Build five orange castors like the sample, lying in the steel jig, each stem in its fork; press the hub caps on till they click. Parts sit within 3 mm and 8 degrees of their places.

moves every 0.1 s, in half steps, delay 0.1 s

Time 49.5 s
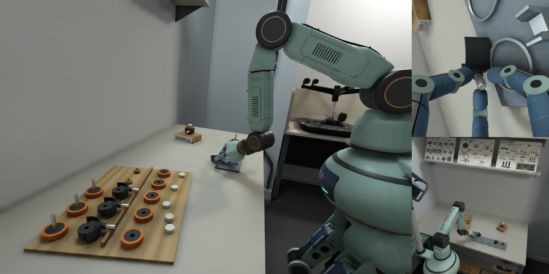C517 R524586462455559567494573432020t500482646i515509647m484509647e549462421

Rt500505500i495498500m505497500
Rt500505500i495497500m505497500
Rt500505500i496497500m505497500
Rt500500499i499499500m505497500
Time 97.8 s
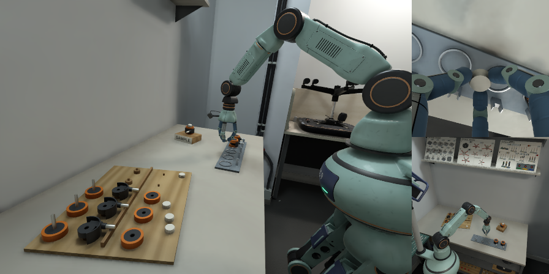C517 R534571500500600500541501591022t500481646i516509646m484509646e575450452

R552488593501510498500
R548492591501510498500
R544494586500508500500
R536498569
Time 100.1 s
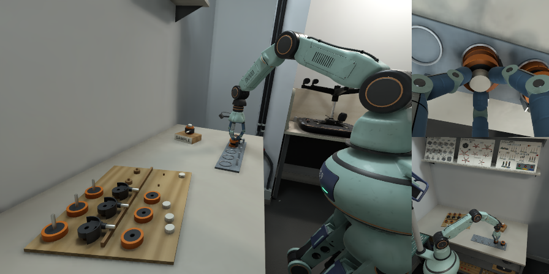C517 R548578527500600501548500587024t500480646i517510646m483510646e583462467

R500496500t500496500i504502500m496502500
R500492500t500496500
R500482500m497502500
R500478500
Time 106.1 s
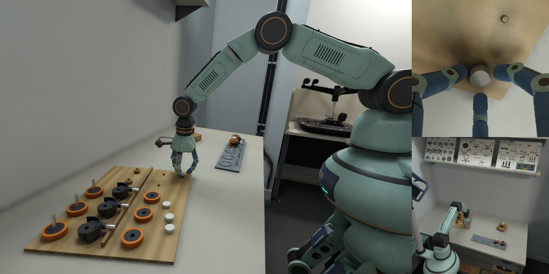C517 R484589425500600500520500598035t500474647i522512646m478513646e545466413

R500512500
R500504500
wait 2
Rt500512500i491495500m510494500
Rt500503499i497498499m503498499
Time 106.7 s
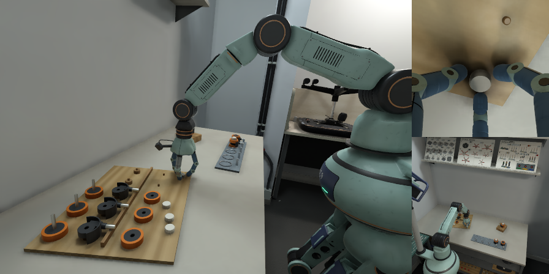C517 R484590425500600500520500598035t500474646i522512646m478513646e545467413

Rt500508497i492495497m508495497
Rt500507497i492496497m507496497
hold
hold
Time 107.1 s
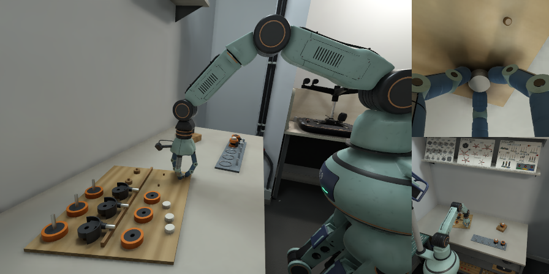C517 R484590425500600500520500598022t500480646i516509646m484509646e545467413

R503496502m506497497
R505486508i494497497
R513476525m507497497
R530472550500502500500
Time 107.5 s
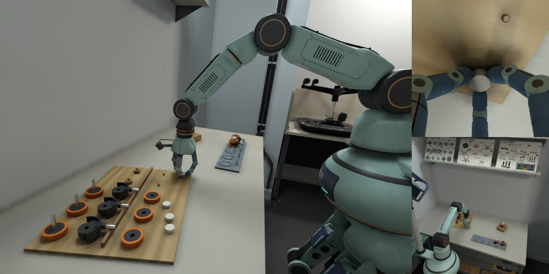C517 R485588426500600500520500598022t500481646i516509646m484509646e546464414

R541474572500506500500
R549478586500510500500
R552482593500510500500
R553486591501510498500
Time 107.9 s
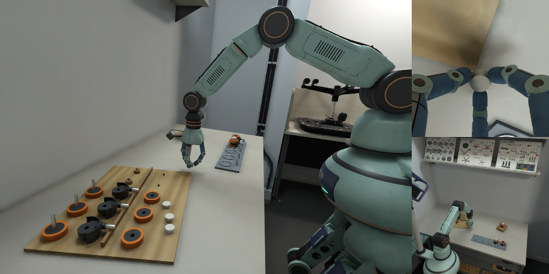C517 R493583440499600500525500597022t500481646i516509646m484509646e551459421

R553488591501512498500
R553488591500512500500
R550486592500510500500
R550486592501510498500
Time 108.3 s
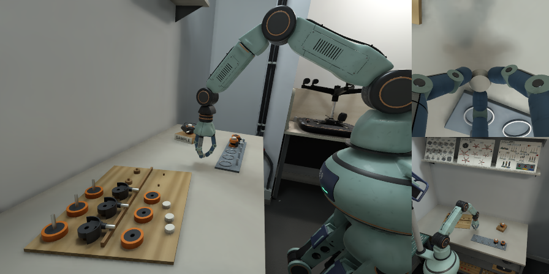C517 R506580463499600500534500594022t500481646i516509646m484509646e559454435

R553488591501512498500
R553488591500512500500
R552488593500510500500
R553488591501510498500
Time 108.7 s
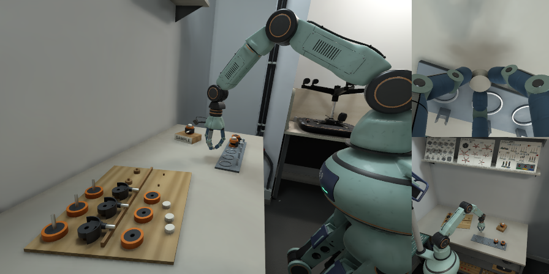C517 R518577484499600500541501591022t500481646i516509646m484509646e566454445

R553488591501512498500
R550486592500512500500
R552486593500510500500
R553488591501510498500
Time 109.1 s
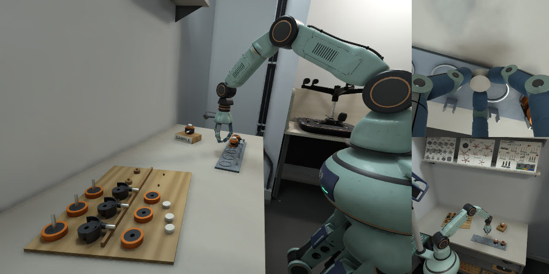C517 R529574504500600499549501587022t500481646i516509646m484509646e574456456

R551490590501512498500
R552488593502512501500
R551488590502510501500
R552488593501510498500
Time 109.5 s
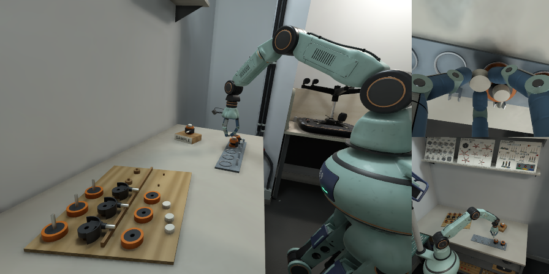C517 R541571525500600500556501583022t500481646i516509646m484509646e581462465

R550492589501510498500
R548494584500508500500i493498497
R539498565502506501500
R526504545
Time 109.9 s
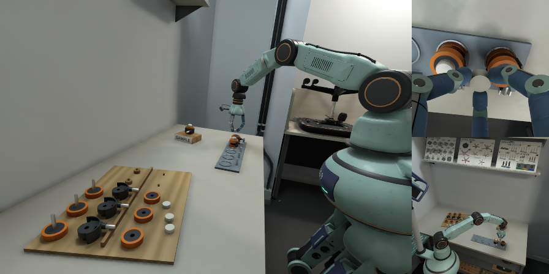C517 R552569543500600499562501579022t500481646i516509646m484509646e588472474

R512504522
R505502508
hold
hold
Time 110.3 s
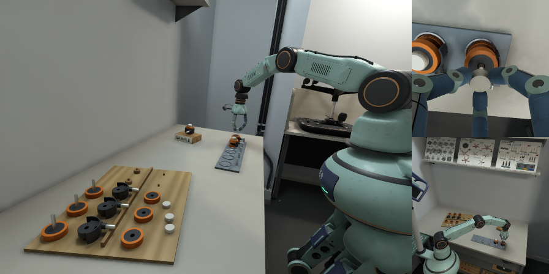C517 R554570548500600500562500578022t500481646i516510646m484509646e589475475

hold
R500512500
R500522500
R500528500499500502500
R500528500
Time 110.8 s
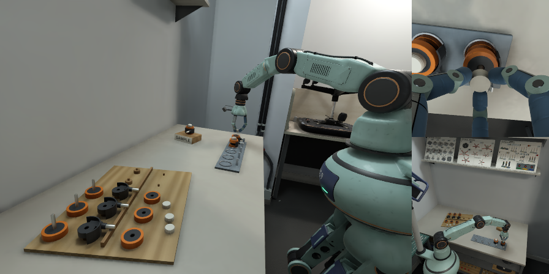C517 R554573548500600500562500578022t500481646i516510646m484509646e589477476

R502524501
R500518500
R500510500
R500504500
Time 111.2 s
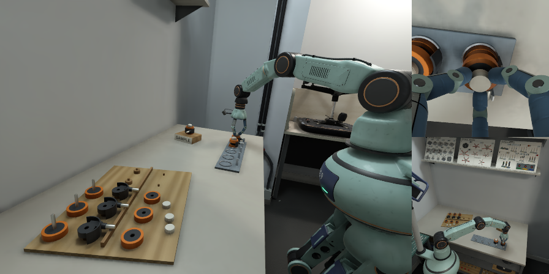C517 R554578548499600500562501578022t500481646i516510646m484509646e589480476

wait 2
R500500500t500503499i495497498m506498498
Rt500501499i498499499m502499499
R500498500t500499500i501501500m499500500
Rt500497500i503502500m497502500
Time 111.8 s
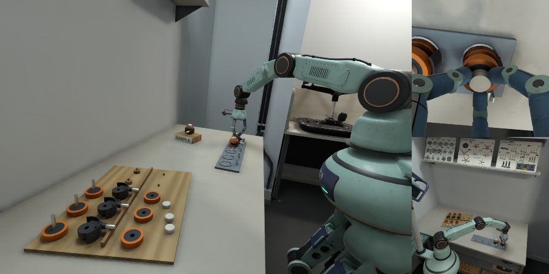C517 R555578548499600500562501578024t500480646i517510646m483509646e589480476

R500496500t500496500i503502500m497502500
R500492500m497502500
R500482500t500498500i502501500
R500478500t500498500i502501500m498501500
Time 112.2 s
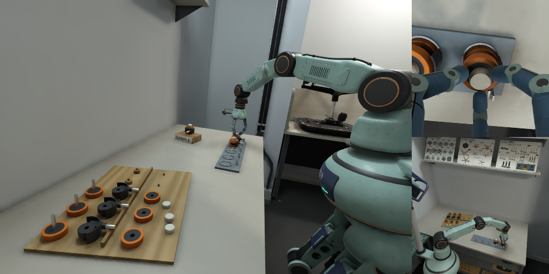C517 R555576548499600500562501578031t500476646i520512646m480511646e589478476

R500484500
Ri502501501
hold
Rm499501501
Rt500505500i495497500m504498500
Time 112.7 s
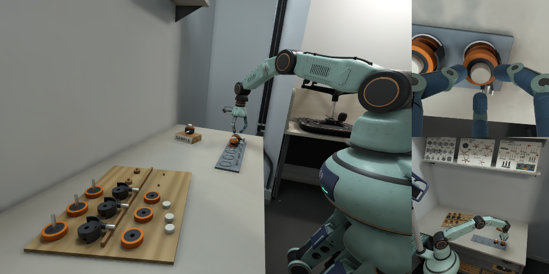C517 R555573548499600500562501578034t500475646i522513647m478512646e589477476

R500502500t500511501i489494500m510495501
Rt500511501i489493500m511494500
R500504500t500502499i496497498m504498498
R500504500t500511495i486491492m514492492
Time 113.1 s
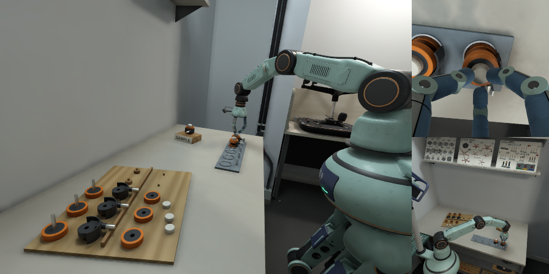C517 R555574548499600500562501578013t500485647i512507647m487507647e589477476

R500504500t500505498i495497497m505497497
R499504502t500512496i487493494m513492494
R500510500t500515492i482490488m518490488
R500518500t500517490i479489485m520489485
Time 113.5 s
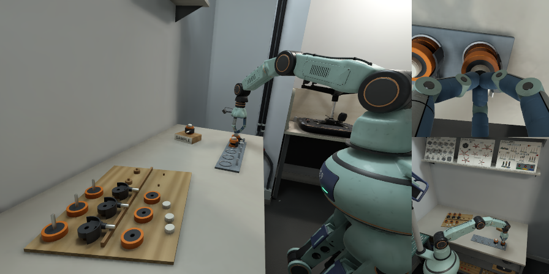C517 R554575548499600500562501578000t500492644i505503643m494503643e589478476

R500520500t500496502i503503502m496503502
R500524500t500496502i503502502m497502502
R502524501t500500501i498499499m502499499
Rt500504498i492495496m508495496
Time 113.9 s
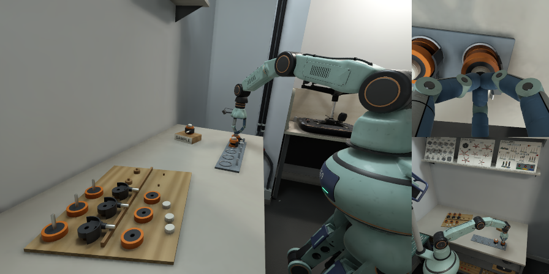C517 R554576548499600500562501578000t500492643i506503643m493504643e589479476

Rt500509496i487493492m513493492
hold
R502522501t500508497
R502510501t500498500i498499498m502499498
R499496497t500482503i517509503m484510503
R486474484t500469504i528516504m475515504
